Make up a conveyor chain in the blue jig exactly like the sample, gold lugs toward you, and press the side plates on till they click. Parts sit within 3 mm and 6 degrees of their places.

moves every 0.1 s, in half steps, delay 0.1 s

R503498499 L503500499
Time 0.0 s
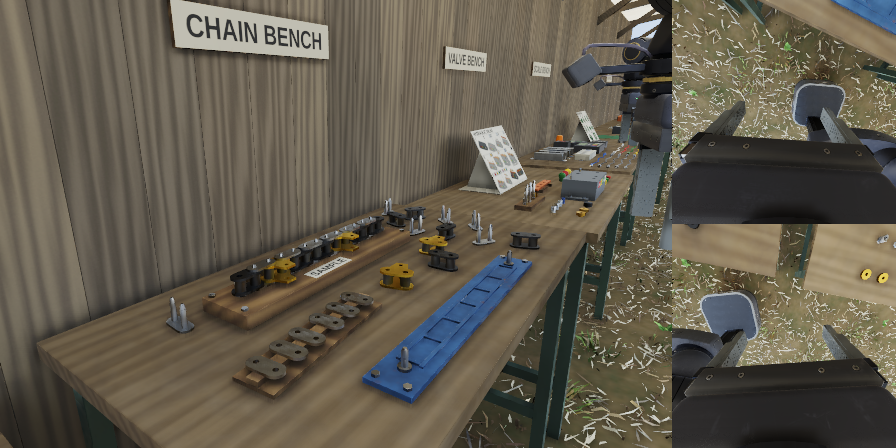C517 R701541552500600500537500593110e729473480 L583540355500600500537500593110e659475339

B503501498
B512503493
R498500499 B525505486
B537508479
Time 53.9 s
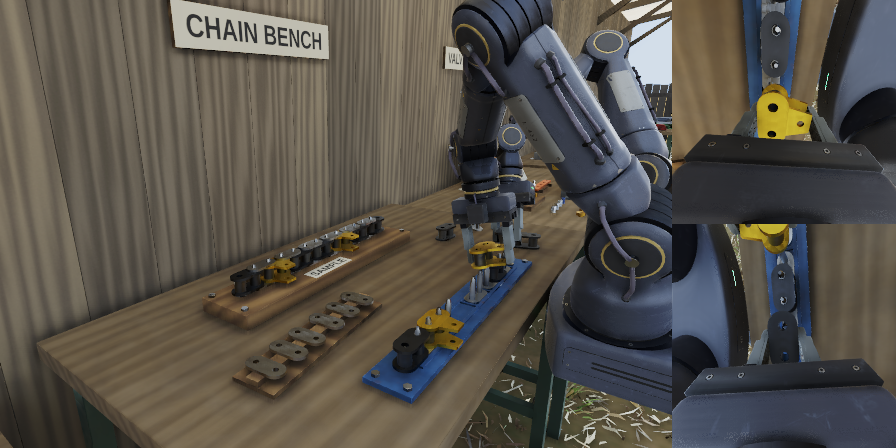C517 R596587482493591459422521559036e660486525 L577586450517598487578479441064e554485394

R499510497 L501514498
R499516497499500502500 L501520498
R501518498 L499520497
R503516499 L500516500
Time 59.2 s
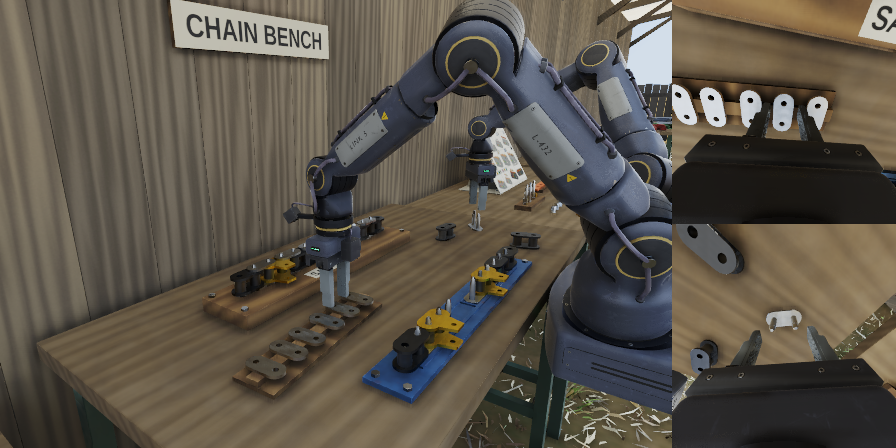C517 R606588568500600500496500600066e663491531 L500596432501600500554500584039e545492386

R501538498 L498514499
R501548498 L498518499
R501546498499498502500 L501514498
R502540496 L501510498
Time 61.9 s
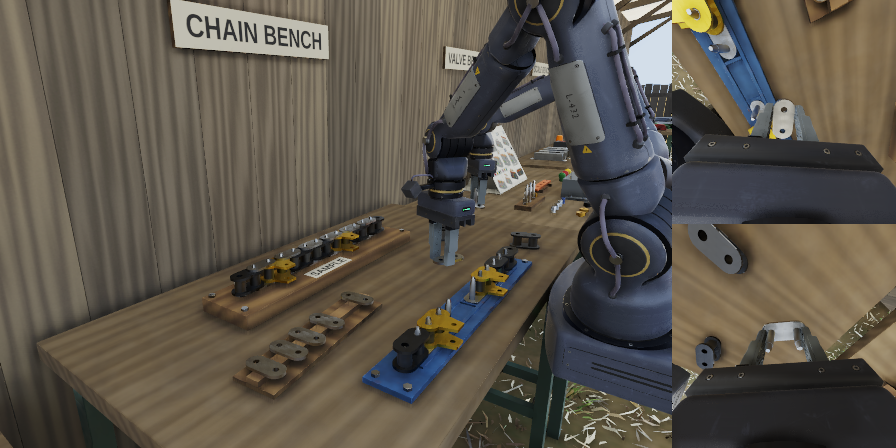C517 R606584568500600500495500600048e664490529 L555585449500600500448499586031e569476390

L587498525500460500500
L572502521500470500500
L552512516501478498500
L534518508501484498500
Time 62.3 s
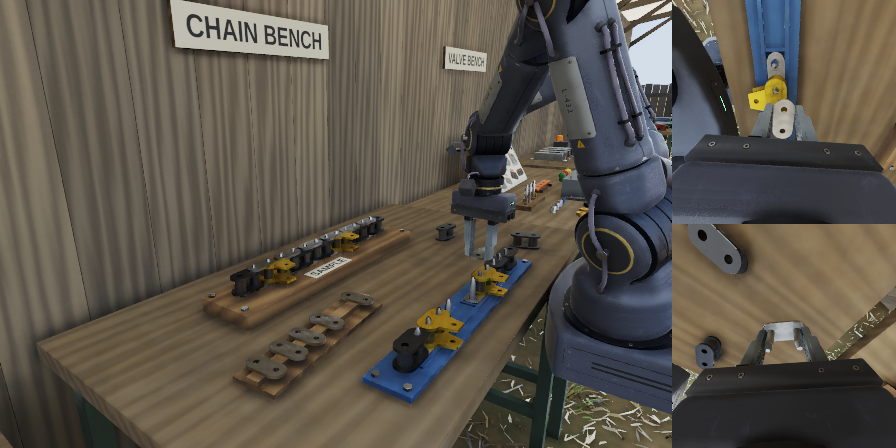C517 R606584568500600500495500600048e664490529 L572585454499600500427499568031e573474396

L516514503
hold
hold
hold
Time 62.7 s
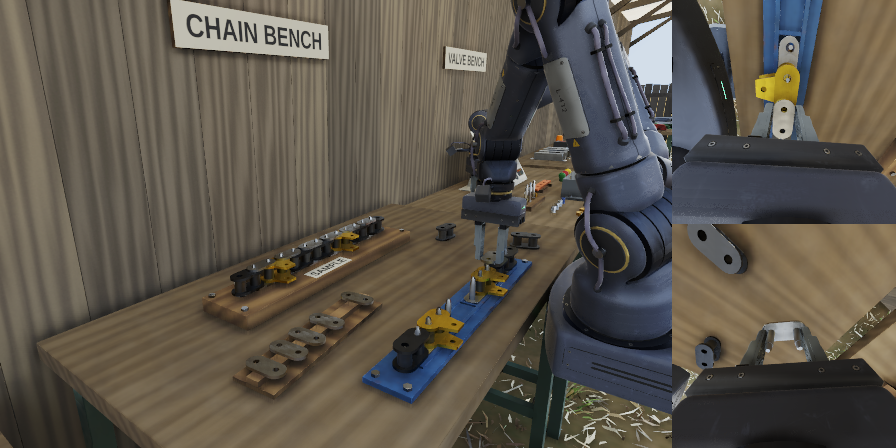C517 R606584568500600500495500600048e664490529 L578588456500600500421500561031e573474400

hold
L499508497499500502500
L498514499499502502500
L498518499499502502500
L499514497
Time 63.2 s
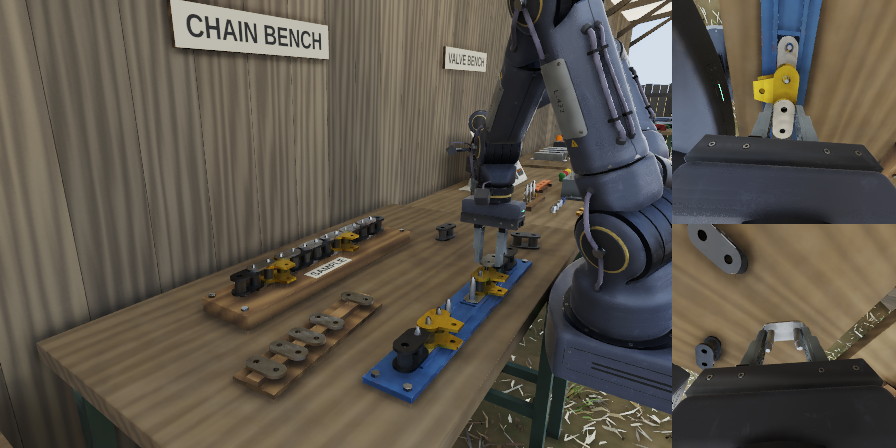C517 R606584568500600500495500600048e664490529 L577590457499600500421500562031e573475402

L502512496
L501510498500500500510
hold
hold
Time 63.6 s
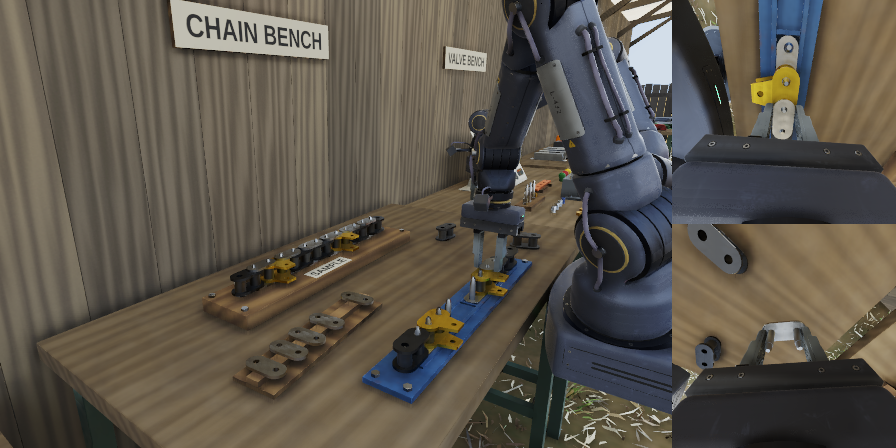C517 R606584568500600500495500600048e664490529 L577592457499600499421500562031e572475404

hold
hold
hold
R499494493500498500500
R492482473500490500500
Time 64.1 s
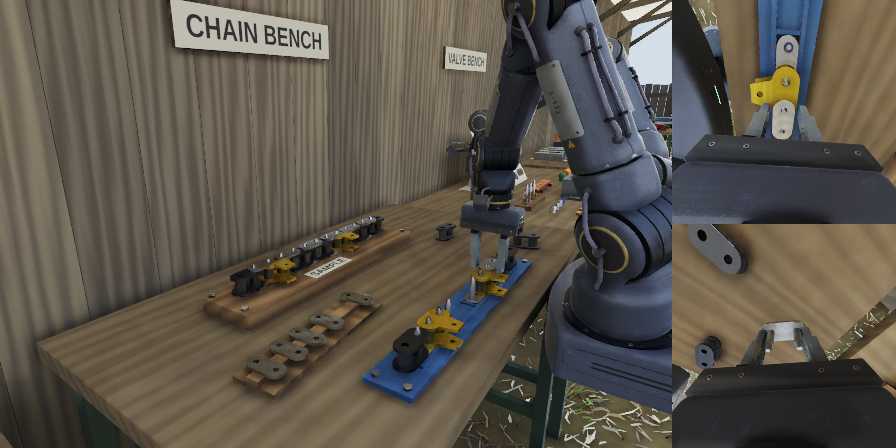C517 R606584568500600500495500600048e664490529 L577592457499600499421500562041e572476405

R481472444500478500500
R471478413500466500500
R463490390498458499500 L497494497
R460496377496450498500 L491472492500504500500
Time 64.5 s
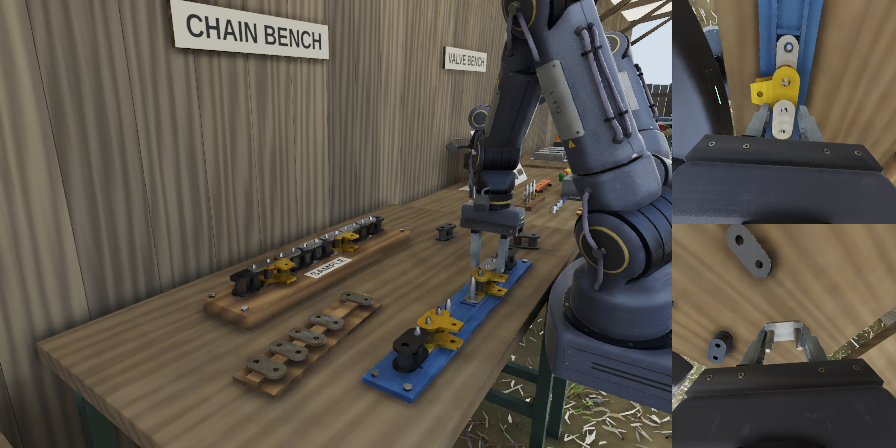C517 R602581557500600500480500598048e664487525 L577592457499600499421500562041e572476404

R458498377496446500500 L476452485500508500497
R459498375497440501500e479500497 L442460468502520501500
R459498379497440501500 L408486451500532500500
R459498379496438500500 L392500442500542500500
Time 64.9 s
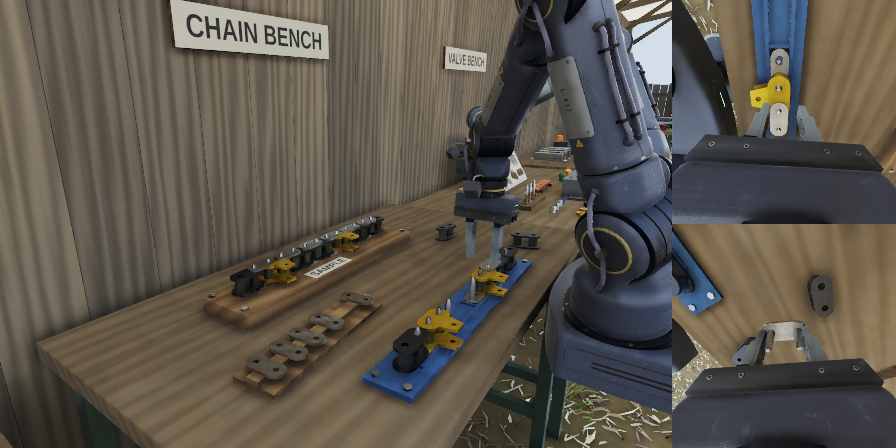C517 R593581532501600498444502583048e661485523 L571585453499600500426499567038e573474395

R459498379496434500500 L391500441500548500500
R460498377497432501500 L390498438500552500500
R460498377497432503500 L390500438499554502500
R458498377495430502500 L389500440499558502500
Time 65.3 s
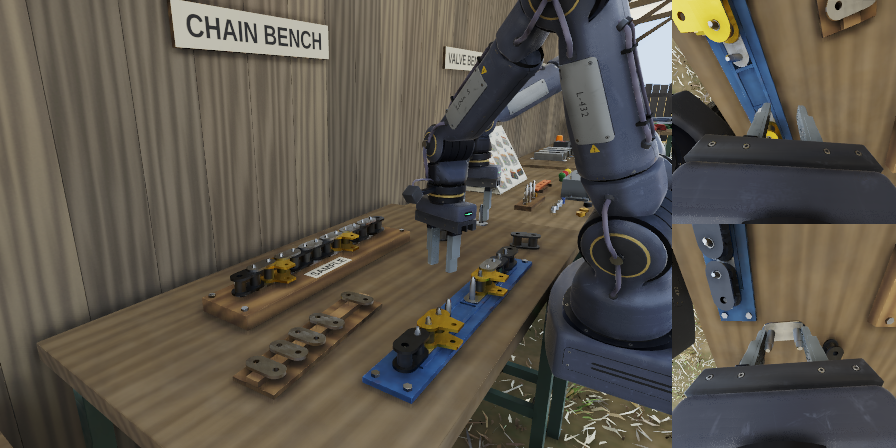C517 R584581506502600497412503548048e651486523 L548585441500600500452500588038e571476386

R458498377495430502500 L389500440500560500500
R458498377494432504500e412532492 L387498439500560500500
R461498380496434505500e412534485 L391498441499558502500
R461498380496436505500 L392498443499556502500
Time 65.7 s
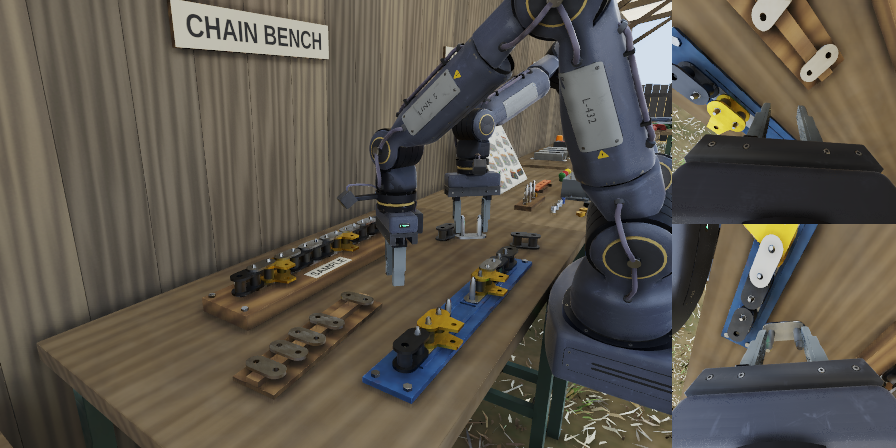C517 R576581483503600495400503504048e634491522 L527585430500600501487499599038e565479382

R460498377494436504500 L390500443499556502500e451532487
R461498380494440504500 L394504442499550502500
R461500380496444505500 L400510445499546502500
R462508383496448505500 L418522457500538500500
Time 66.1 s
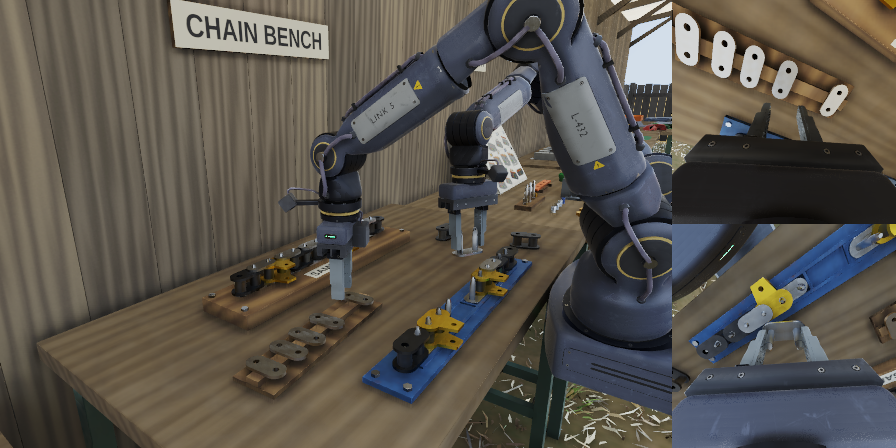C517 R566581455503600492412499453048e615498514 L500586416500600501531499595038e556485379

R465518391496454505500 L438536468500530500500
R474538421497464503500 L465542480499520502500
R484554447497472503500 L484540491499514502500
R492556473498482504500 L496524498
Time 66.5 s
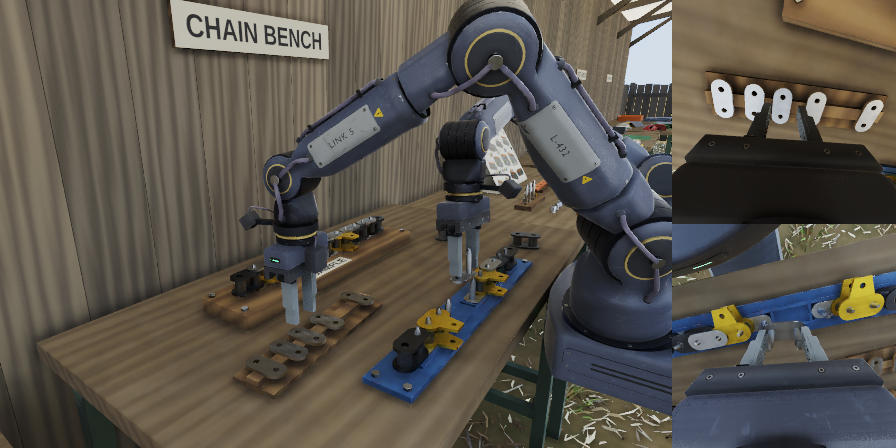C517 R558585432504600491433496426048e600506500 L486593408501600501551499586038e546493379

R499544493499492502500
R504526502
hold
hold
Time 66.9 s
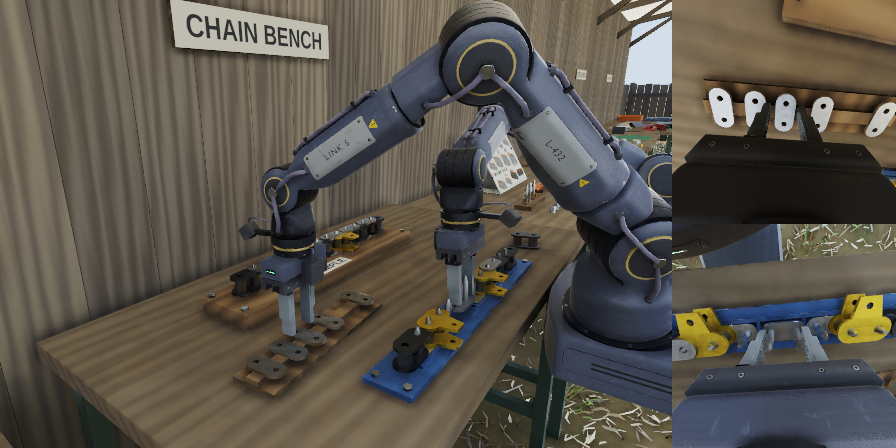C517 R557595429504600491440495420048e595512497 L485596408500600501554499584038e544495379

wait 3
R504496502 L504496502
L505496502
hold
hold
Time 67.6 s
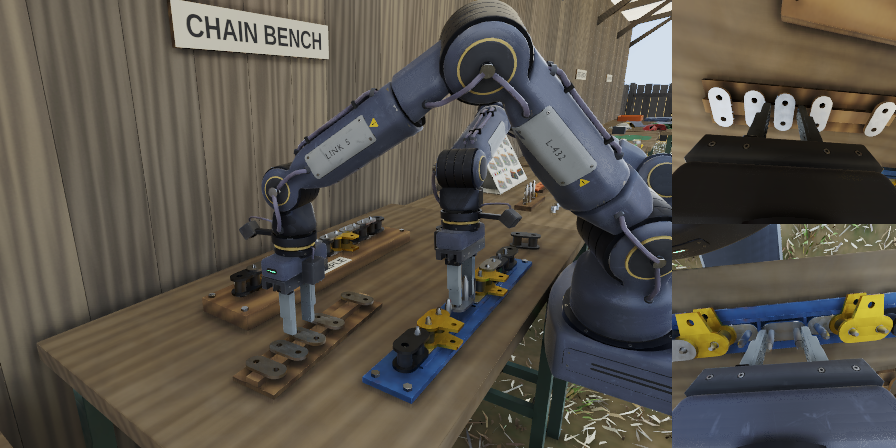C517 R557595429504599491440495420048e595512497 L485596408500600501554499584038e544495379

L502498501
L502500501
R502504501 L501506503499502502500
R502512501498498499500 L501512503
R504514502 L501516503
R503510503e495512507 L502516501
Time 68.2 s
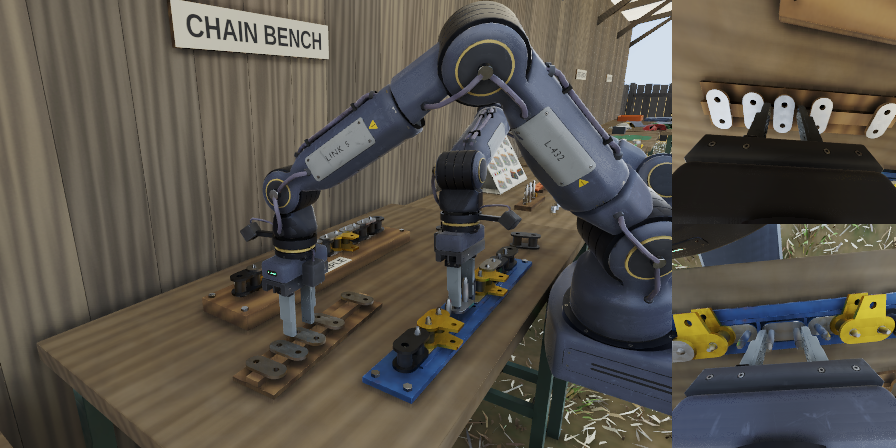C517 R557596429504599490440495420048e595513497 L485597409500600500555500584038e544495379

R502504505e497510507 L503510499
R502500505 L503504499500500500463
R502500505505500504500
R502502501510500507500
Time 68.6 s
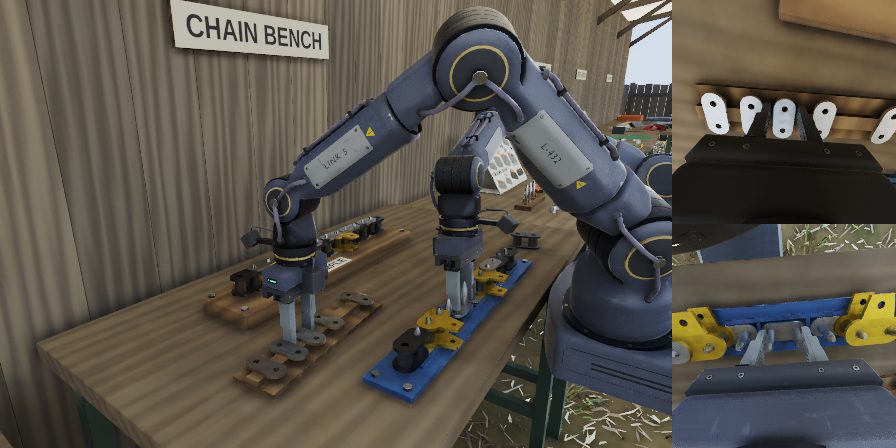C517 R557598430505599490440495420048e594514498 L485600409500600500555500584038e543496380

R502504501515500506500
R503504499513500506500
R502500501507500503500
R502500501
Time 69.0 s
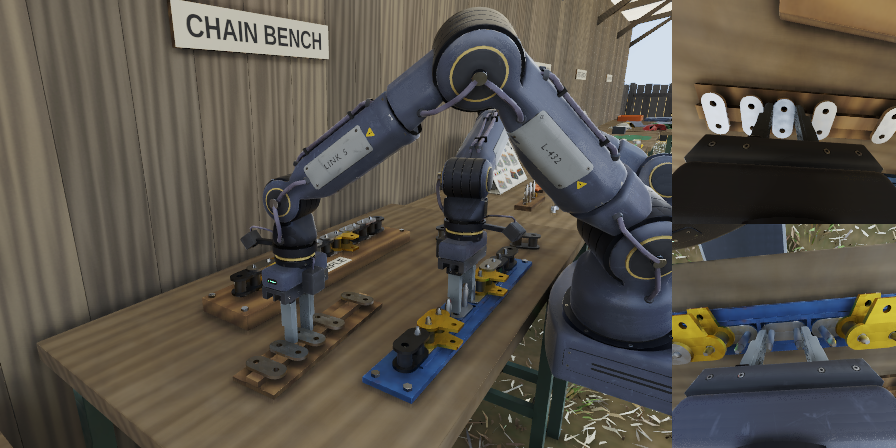C517 R557599429500600498440499420048e594512494 L485600409500600500555500584031e543496380

hold
hold
R502500501500500500510
hold
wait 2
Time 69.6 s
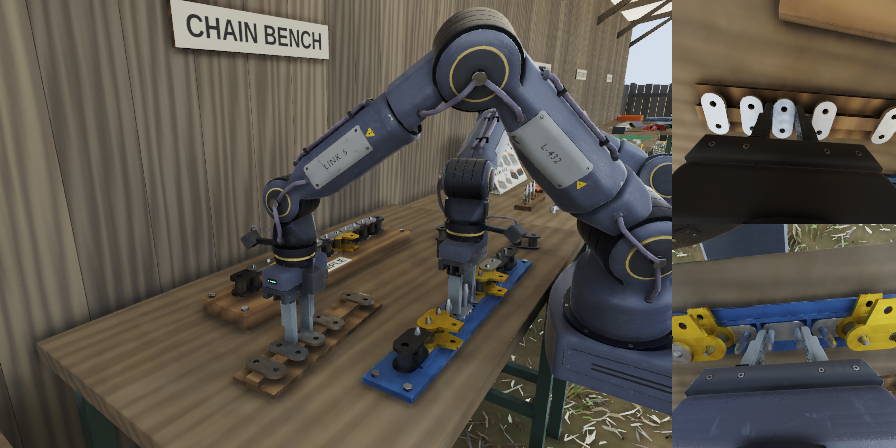C517 R557599429501600499440500420048e594512493 L485600409500600500555500584031e543496380

hold
hold
R503480499
R503446499
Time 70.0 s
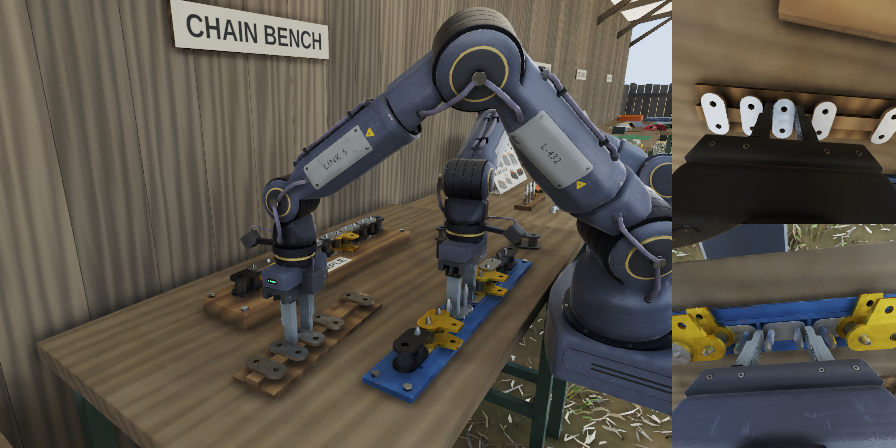C517 R557599430501600499440500420058e594512493 L485600409500600500555500584031e543496380

R505420509500504500500 L505482502500496500500
R508410526500508500500 L511452505500492500500
R513428556500518500495 L528430517499486502500
R518462593500530500500 L557428534500478500500
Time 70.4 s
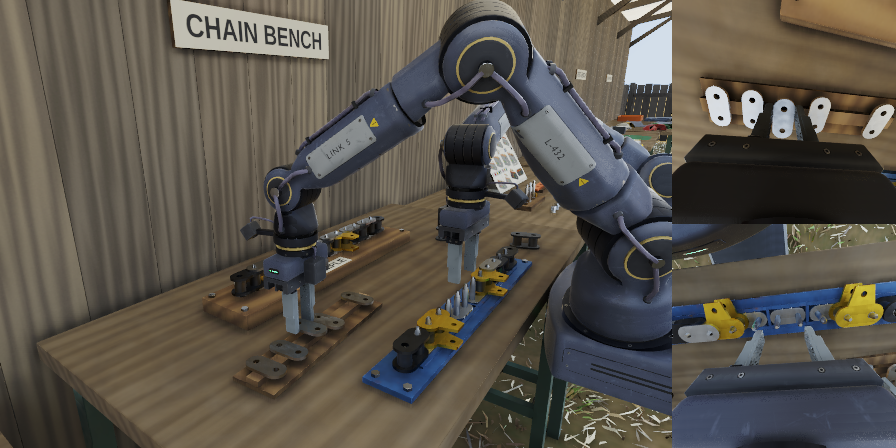C517 R558583433500600499437500422058e599505495 L486594409500600500551500586031e545494380

R524492620500538500500e559478580 L581446549500470500500
R525500627500544500500e564482578 L595468557500464500500
R524500624502550501500e569480567 L602484560500460500500
R524498624502554501500 L605494559501458498500
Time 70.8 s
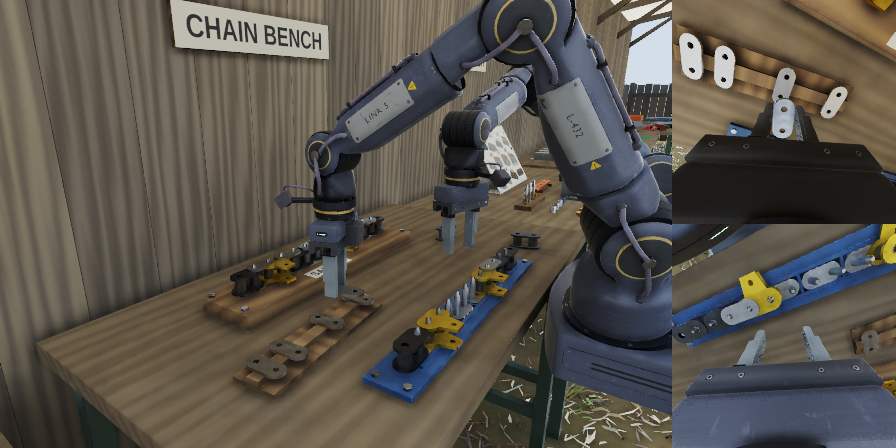C517 R562581458500600499417499444053e612499510 L503585420499600500530500595031e556484381

R525498622501554498500 L602498560501458498500
R522500623501556498500 L602500560501456498500
R523500626500560500500 L606498562500454500500
R524498624500560500500 L604498561500454500500
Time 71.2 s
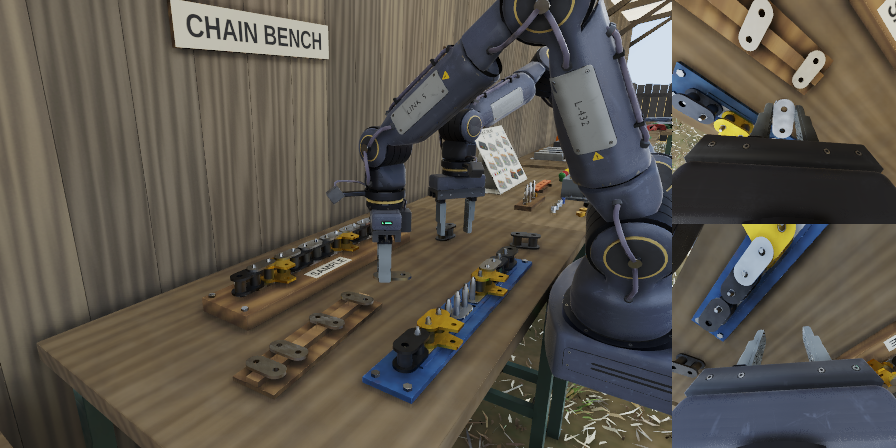C517 R566581484500600499402500482053e627494521 L525585433500600500499500600031e564479384

R526498625502558501500 L604498561500452500500e513492519
R523498622502556501500 L601500560501452498500
R521498621500556500500 L601500560503454499500
R522498623501554498500 L602498560503454499500
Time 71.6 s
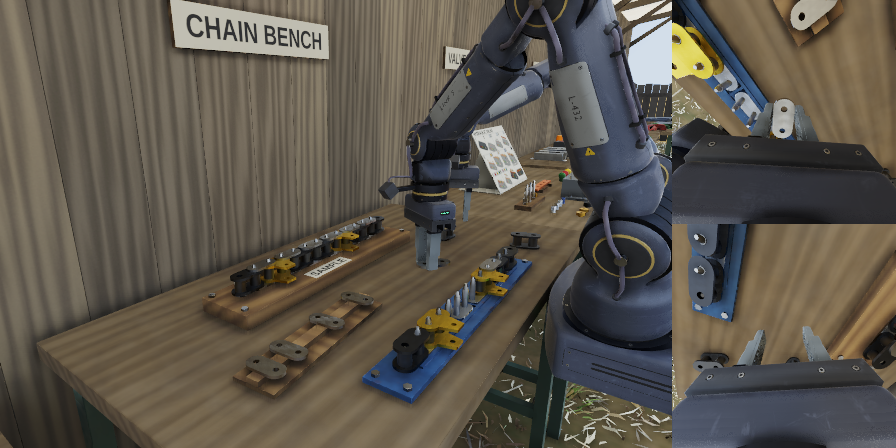C517 R571580507499600500402499520053e641492526 L544585444499600499470500595031e568477388

R524504620501550498500e530510522 L602498560500456500500
R521508616502546501500 L602500560500458500500
R518522602502540501500 L601500560501462498500
R515536579502530501500 L594498555501464498500
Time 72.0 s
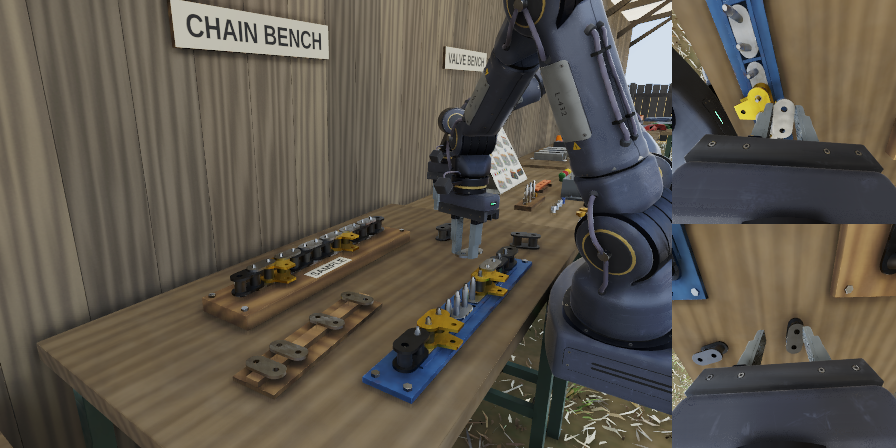C517 R575581533500600499417500555053e648493530 L566585457499600499441500581031e570476398

R510546552500522500500 L586498549501470498500
R506546527500516500500 L575500542502476501500
R502534510502510501500 L559506535502482501500
R503514499502504501500 L540516522501486498500
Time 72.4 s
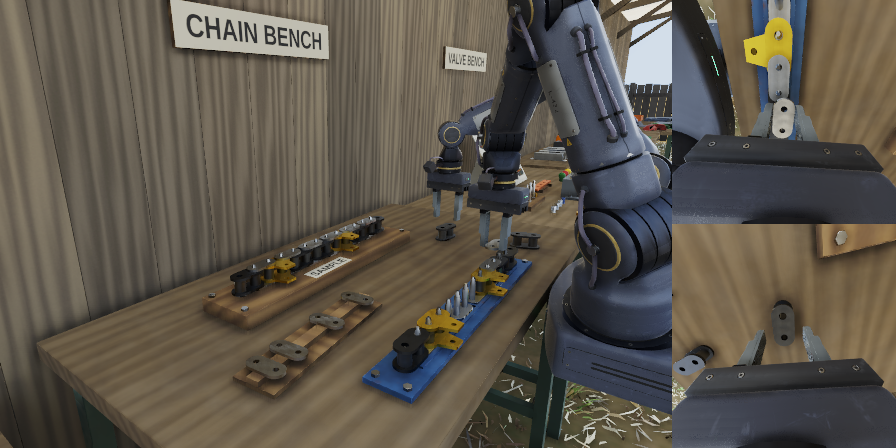C517 R578591546500600499429500570053e648497534 L585585469499600500424499565031e575475409

R502502496 L523518512501492498500
hold
hold
hold
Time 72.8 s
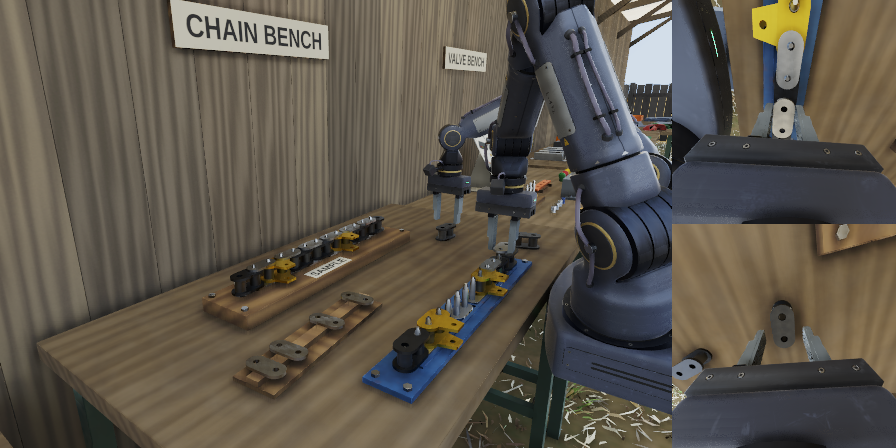C517 R578593546499600500430500571053e647498535 L590588472500600500421500561031e577476416

hold
R499498497
R498498495 L500500496
L498500495
hold
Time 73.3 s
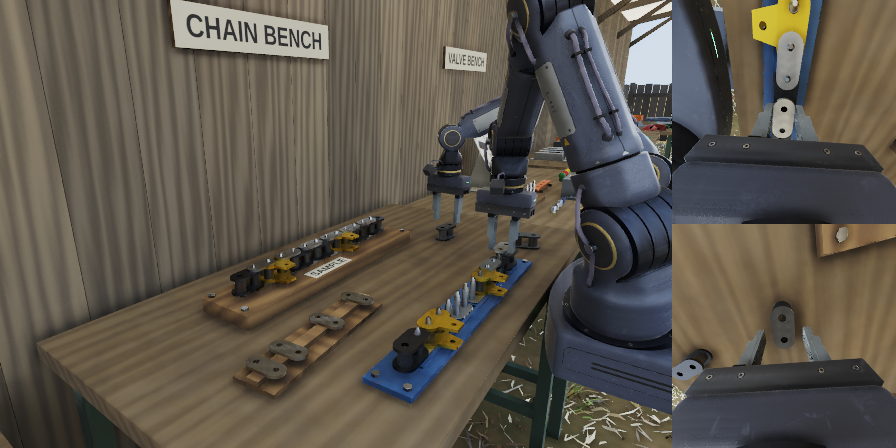C517 R577592546499600500429500571053e647498535 L589588472500600500421500561031e577476415

hold
hold
R501516498501500498500 L501504498
R501532498 L502510501
R501542498 L500514500
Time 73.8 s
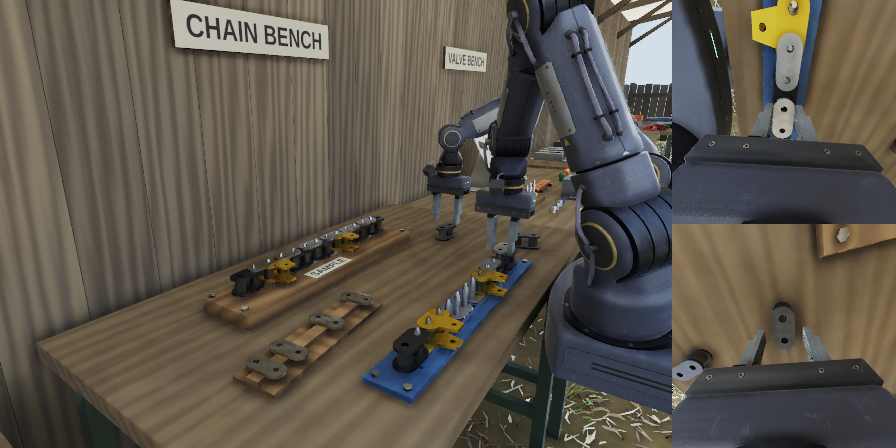C517 R578594546500600500429500571053e646498535 L589588471500600500421500561031e577476416

R501540498 L501514498
R502534496 L501512498
R501522498500500500460 L501508498500500500510
R501514498500500500460 L501504498
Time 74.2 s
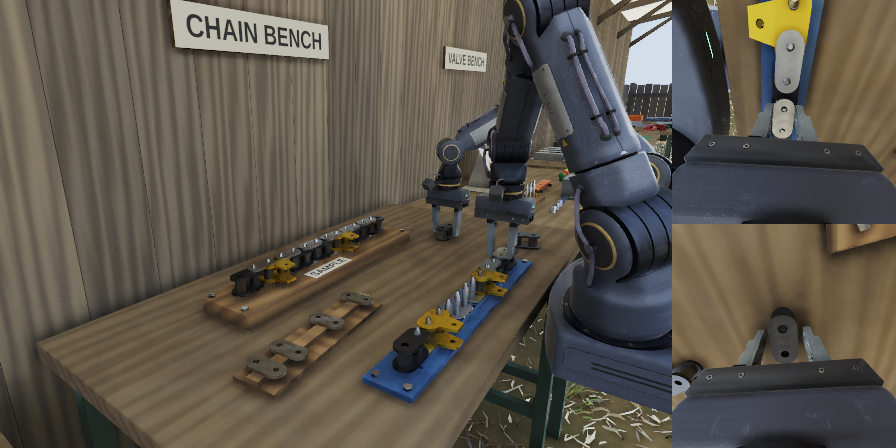C517 R578602546500600500429500571053e643502537 L589592472500600500421500561031e577477418

R501506498500500500460
R501502498500500500460
R501500498500500500464
hold
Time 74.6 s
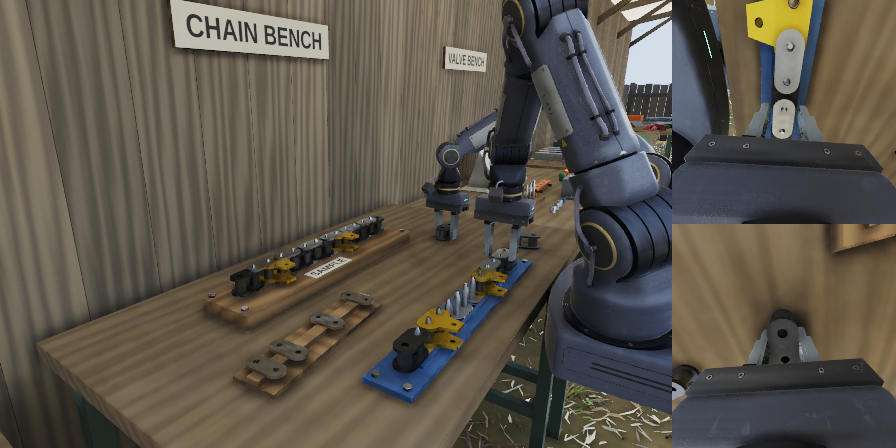C517 R578604546500600500429500571036e643503537 L589592472500600500421500561041e577477419

L499496497e493502497
L491474492500504500500e491496476
R501494498 L476456485500508500500e490490454
R500468491 L448466468500518500500e479492443
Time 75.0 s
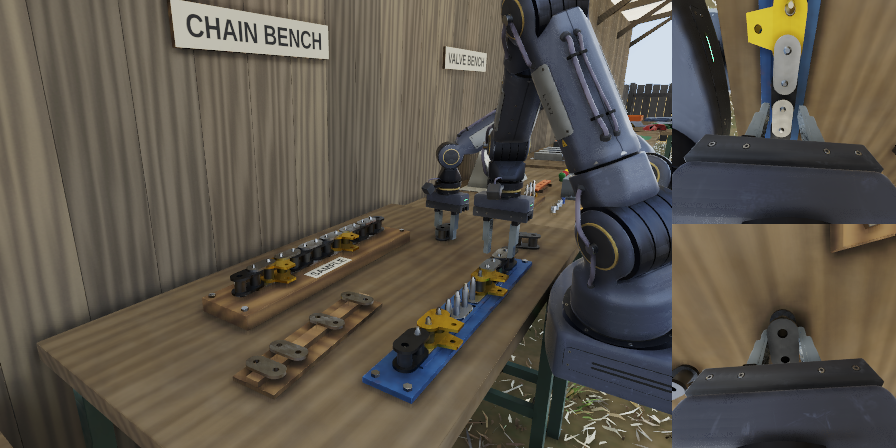C517 R578604546500600500429500571036e643503537 L588589471500600500422500562041e576477417

R497436481 L416484452500528500500
R492418453499498497500 L401496443500536500500
R491418426498496495500 L395500441500542500500
R488436403496496494500e492474473 L395500441500546500500
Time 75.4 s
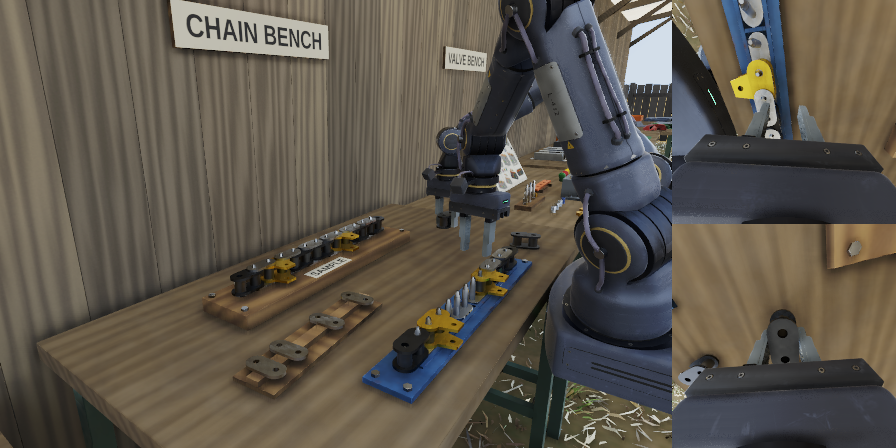C517 R577592539502600499429502570036e645498534 L570586462500600500437500578041e571476404

R486456389495496496500 L394500442500548500500
R484478382495496496500 L396500443499550502500
R484488382495496496500 L398500444499552502500
R485494380496494494500 L398498444500554500500
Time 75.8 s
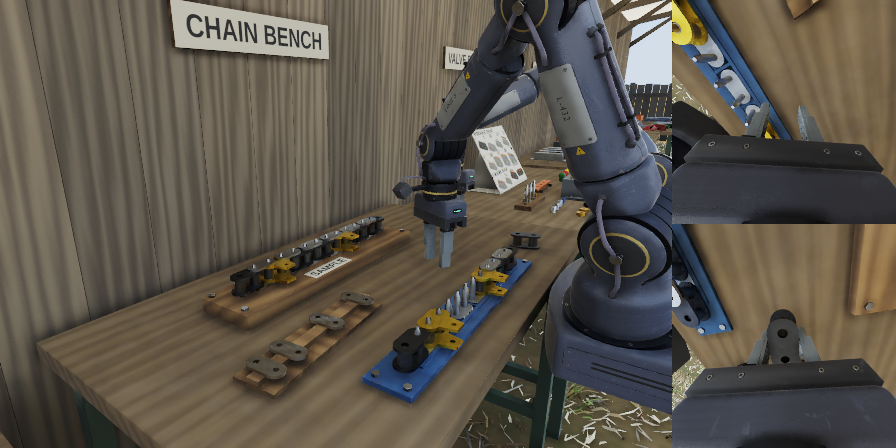C517 R573585516505600497427506568036e642493528 L548586450500600500468500595041e566477393

R484498377496494494500 L396498443500554500500
R484500377493496495500 L397500441499554502500
R485498380493496495500 L397500441499552502500
R485496380493496495500 L398498444500550500500
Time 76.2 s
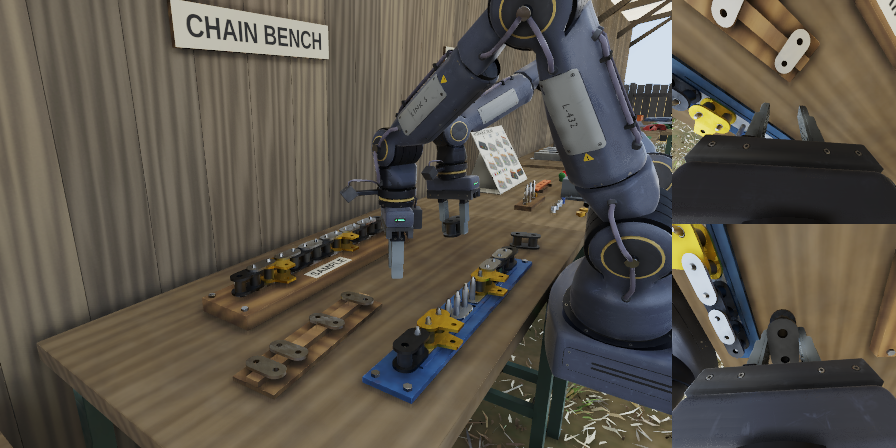C517 R570584491510599493425512565036e631492521 L525586438500600500506500600041e562480386

R485496380495496496500e440514463 L398498444500548500500
R486498382495496496500 L404504449501544503500
R486498382495496496500 L412510452501538503500
R486496387495496496500 L428520460499530502500e457536490
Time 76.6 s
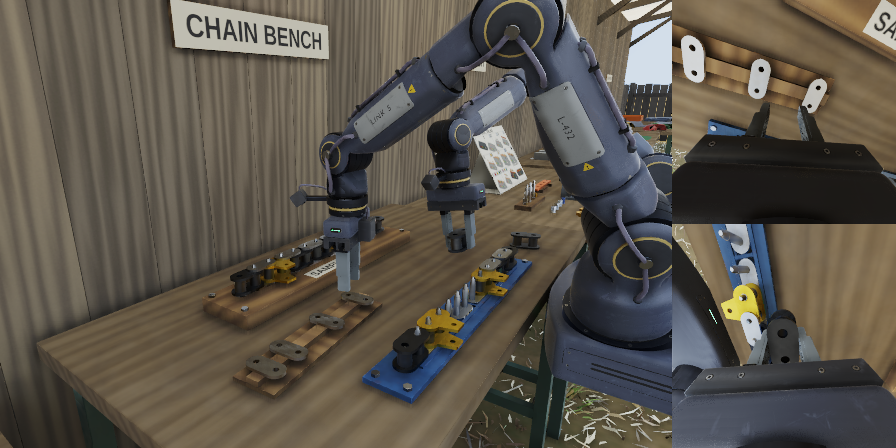C517 R567584468513599491424516563036e619495513 L506586427500600500535500594041e555485383

R488498394495496498500 L444532469499524502500
R490498404 L466540483499518502500
R491500422498498499500 L485536494500512500500
R496508446498498499500 L498520499
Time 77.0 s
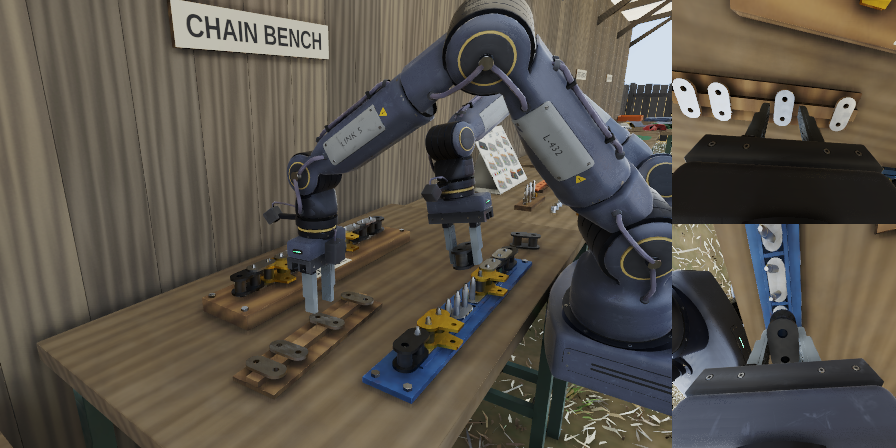C517 R563584443516598489422520560036e608497501 L493594421500600500553500585041e547492381

R498518464
R500512485498500499500 L504498500499500502500
R502502496
L502498501
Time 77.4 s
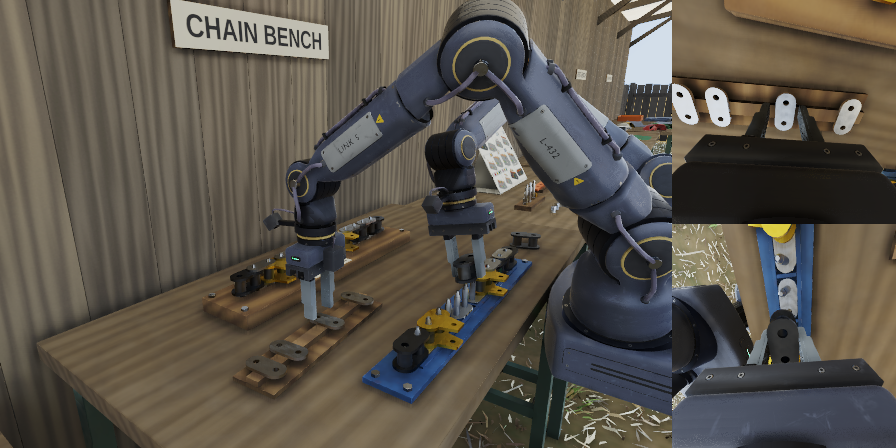C517 R562587437517598488422521559036e603500496 L493596420500600500554500584041e545493382

hold
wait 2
R504498502 L504498502
R505498504 L505496502
hold
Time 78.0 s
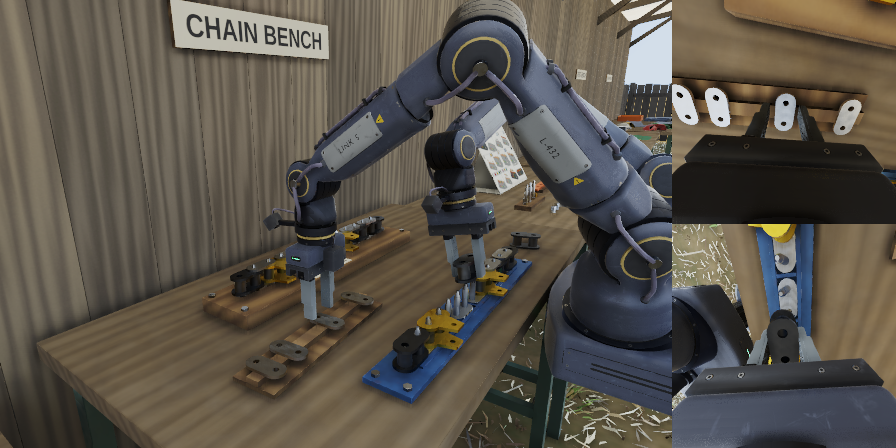C517 R562587437517598488422521559036e603500496 L493596420500600500554500584041e545493382

hold
hold
R503506499 L501506503
R503514499499498502500 L500514504
R503518499 L501518503500502500500
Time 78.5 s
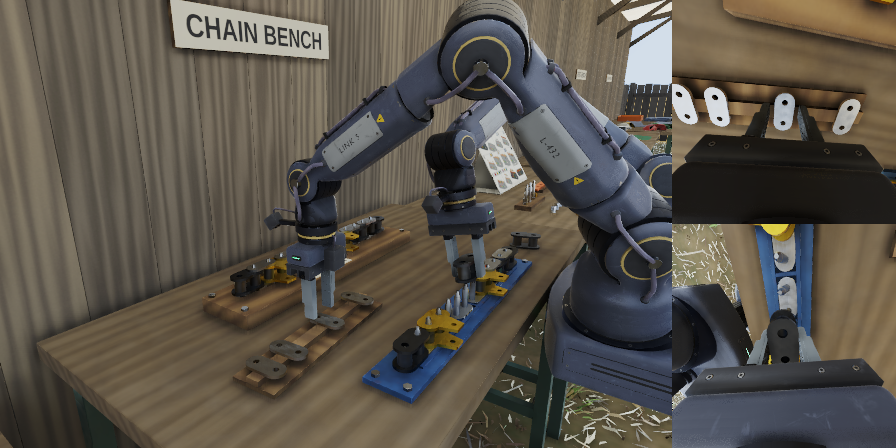C517 R562588437517598488422521559036e603500496 L493596421500600500554500584041e545493382

R503516499 L502518501
R504512502 L502512501
R505506502502500501500 L502506501502500501460
R504502500506500507500
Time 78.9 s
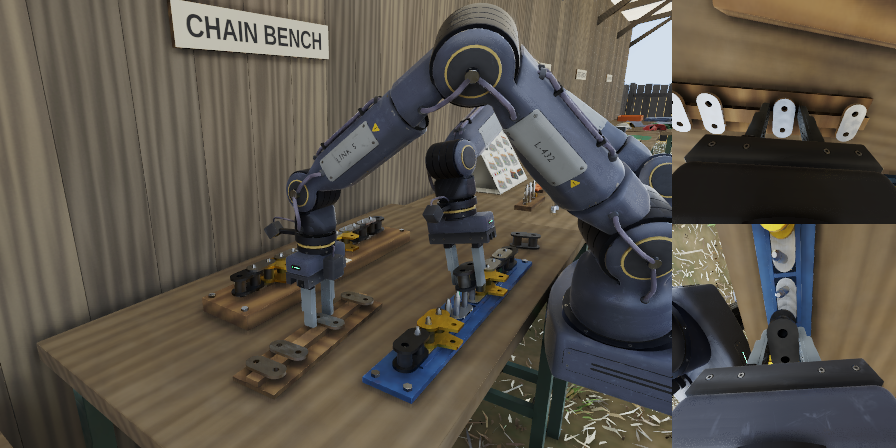C517 R562592437517598488422521558036e602502496 L493600421500600500555500584041e543495383

R504500500510500513500
R503498499514500522500
R503498499517500525500
R503498499512500518500
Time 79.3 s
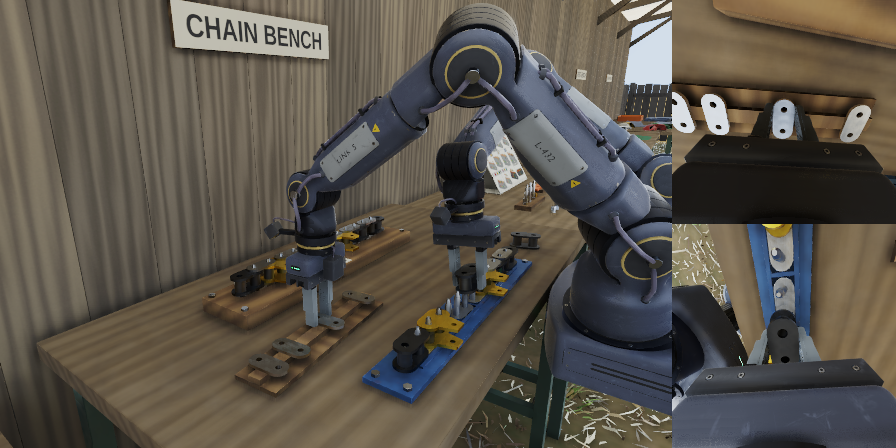C517 R563593437508600494420510560036e604498493 L492600421500600501555500584031e543495382

R502496501506500507500
R502496501
hold
hold
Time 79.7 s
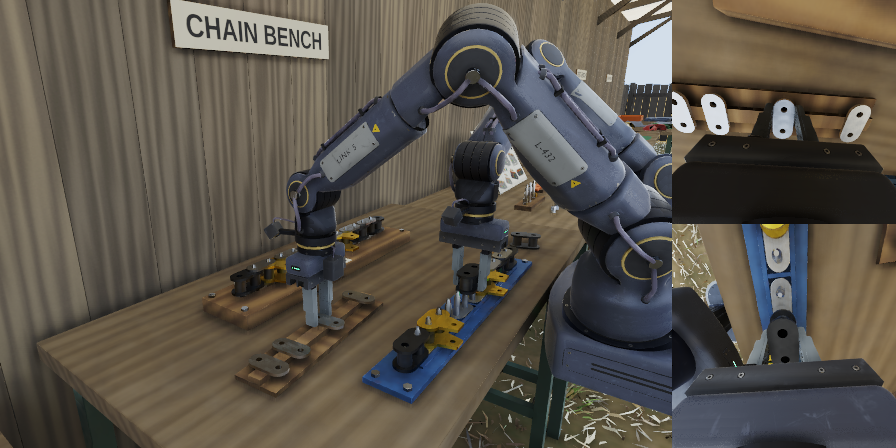C517 R563593437500600500420500560036e606495489 L492600421500600501555500584031e543495382

hold
R504512502
R502524501e486516502
R502530501
R502526501
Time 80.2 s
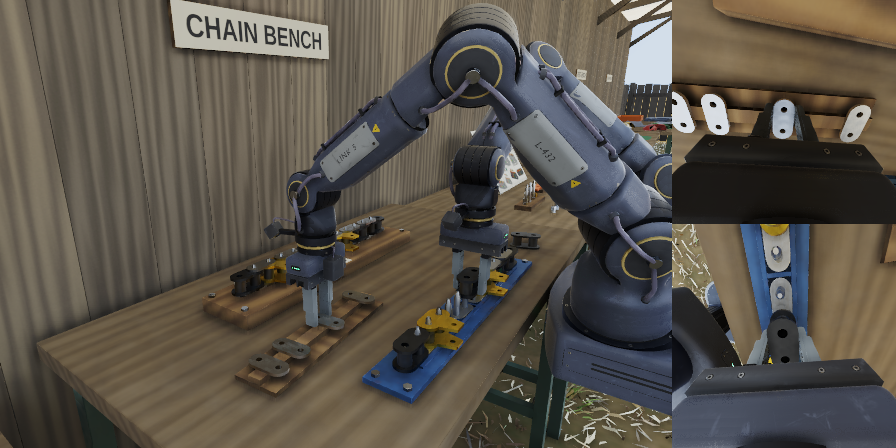C517 R563596437500600500420500560036e605496489 L492600421500600501555500584031e543495382

R504518502
R504512502500500500510
R503506499500500500509
hold
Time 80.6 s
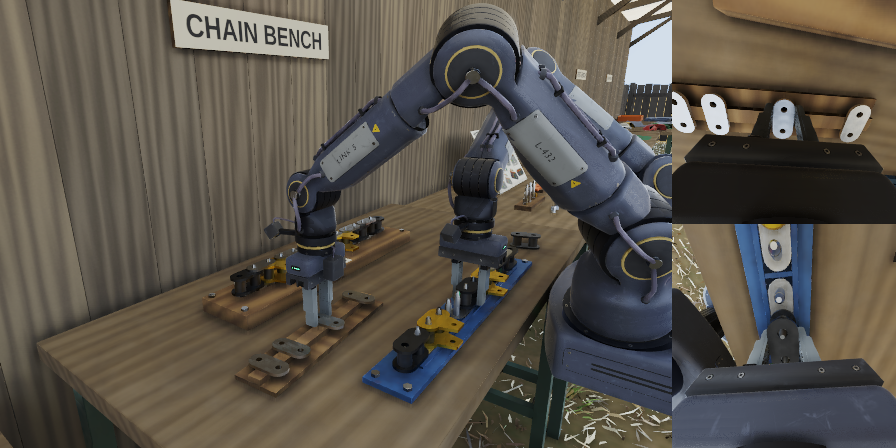C517 R563600437500600500420500560036e603498489 L492600421500600501555500584031e543495382

hold
R502498501
hold
R502492501
